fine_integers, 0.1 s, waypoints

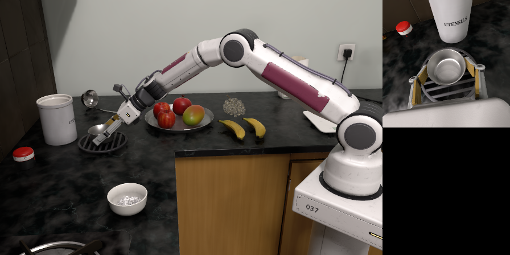R 299 -795 42, 50 -58 -65, -75 -66 0, 102. Camera 942 208 582, -69 -60 -41, -66 75 0
29879,-79538,4227,23401,-10654,10871,10248

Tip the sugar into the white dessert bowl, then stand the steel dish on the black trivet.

29854,-79546,4297,23474,-10797,10799,11993
